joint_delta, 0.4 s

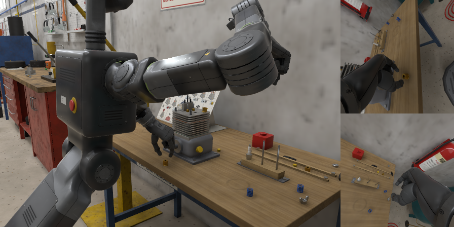R joints 149 78 -114 119 -96 89 -127, 412 -377 1113, 0 0 -100, 97 -26 0, 15, tips 15 26 124, 15 68 125, 6 43 74, -10 41 66, -21 40 59. L joints 90 8 -118 137 25 -82 81, 257 -42 809, 22 14 -97, -54 84 0, 15, tips 15 -26 124, 15 -68 126, 6 -43 74, -10 -40 66, -22 -39 59. Torso joints 251. Base. Camera -352 -892 1233, 58 78 -24, 80 -60 -1

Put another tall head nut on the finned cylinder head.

R500501500500499499500500t500500500i500500500m500500500r500500500l500500500 L428528490471438512445499t500500500i500500499m500500500r500500500l500500500 B500500500
